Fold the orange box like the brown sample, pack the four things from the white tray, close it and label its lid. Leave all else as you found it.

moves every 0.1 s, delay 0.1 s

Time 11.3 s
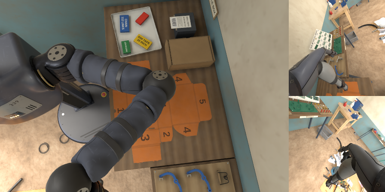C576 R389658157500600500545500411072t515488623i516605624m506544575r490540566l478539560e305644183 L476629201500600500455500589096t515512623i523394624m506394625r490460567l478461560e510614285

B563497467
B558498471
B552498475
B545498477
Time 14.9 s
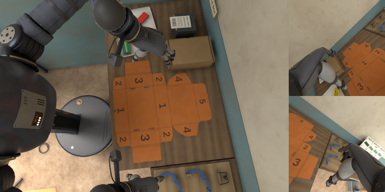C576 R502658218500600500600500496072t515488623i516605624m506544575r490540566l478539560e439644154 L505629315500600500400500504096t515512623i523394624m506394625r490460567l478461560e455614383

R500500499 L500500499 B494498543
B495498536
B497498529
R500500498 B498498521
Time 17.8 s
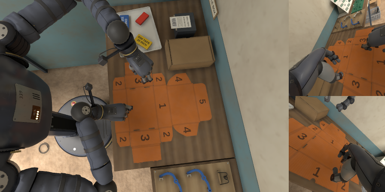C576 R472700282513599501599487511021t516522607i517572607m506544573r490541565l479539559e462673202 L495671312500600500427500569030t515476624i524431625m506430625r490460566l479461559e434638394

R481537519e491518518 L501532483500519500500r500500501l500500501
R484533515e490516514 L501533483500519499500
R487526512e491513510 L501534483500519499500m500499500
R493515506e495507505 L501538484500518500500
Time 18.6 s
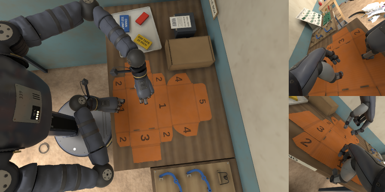C576 R462719292514599501598486511027t516518607i516576608m506544574r490540566l479539559e457683213 L496703300500600500470500595031t515476624i524430625m507430625r490460566l479461560e440655384

L500531500
L499518500
hold
hold
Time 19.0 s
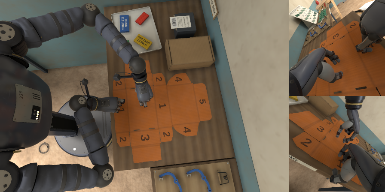C576 R462719292514599501598486511027t516518607i516576608m506544574r490540566l479539559e457683213 L496716299500600500471499596031t515476624i524430625m507430625r490460566l479461560e440660382

L500499500
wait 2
L500506499
L500513499
L500515500
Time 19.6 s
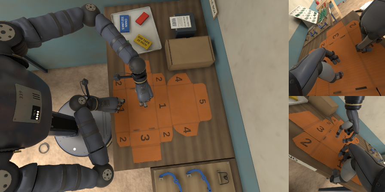C576 R462719292514599501598486511027t516518607i516576608m506544574r490540566l479539559e457683213 L496717299500600500471500596031t515476624i524430625m507430625r490460566l479461560e440660381

L500512500
R500500500 L500511500
L499512501
L499513501
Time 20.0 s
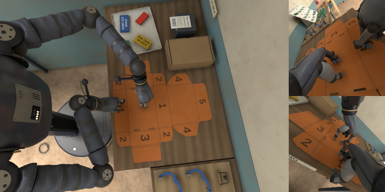C576 R462719292514599501598486511027t516518607i516576608m506544574r490540566l479539559e457683213 L496721299500600500471500596032t515477624i524431625m507430625r490460566l479461560e439663380

hold
hold
Lt500498500i500498500
R502501500 Li500498501
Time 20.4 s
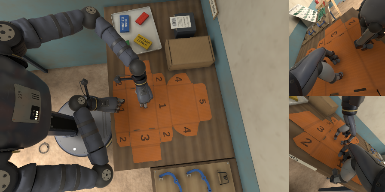C576 R461719292514599501598486511027t516518607i516576608m506544574r490540566l479539559e457683213 L496721299500600501471499596032t515478624i524431625m507430625r490460566l479461560e439663380

R503506500 L499515502
R503512500501500500500 L499517502t500496500i500500501m500501500
R503515500 L499519502t500492499i500502500m500503500r500500498l500500498
R504514501 L499520502t501489498i500503499m500504499r500500497l501500497
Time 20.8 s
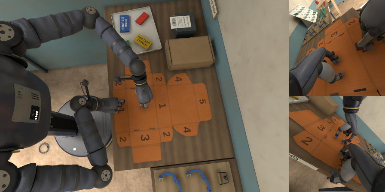C576 R462722292514599502598486511027t516518607i516576608m506544574r490540566l479539559e456684212 L496721299501600500471500596032t515478624i524432625m507430625r490460566l479461560e439663380

R504512501 L499521502t500490498
R504510501 Lt500491499i500502500r500500497l501499497
R507506500 Lr500500497
R510506500 Lt500489499i499503500l500500498
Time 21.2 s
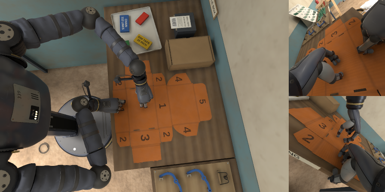C576 R462725292514599502598486511027t515518606i516576608m506544574r490540566l479539559e455685211 L497721299501600501471500596030t515478624i524432625m507434624r490460563l479460556e440663380

R512506500 Lr500500497l500500498
R512506500e503496499 Lt501490499l500500498
R512506500t501499500 Lt501492499i500502500r500499497l500499498
R511506500 Lt501493499i500501500m500499500
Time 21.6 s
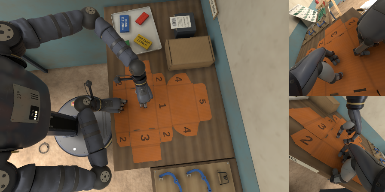C576 R464725293513599502598486511027t516517607i516576608m506544574r490540566l479539559e456684211 L496721299501600501471500596030t515478624i523432625m507434624r490460559l479460554e440663380

R511504500500500497500 Lt501494499r499498499
R510502500501500495500 Lr499499501l500500501
R509499500502500493500t501502499 Lt501492499
R509497500502500491500t501504499 Lt501488499i500503500m500502500r500499500
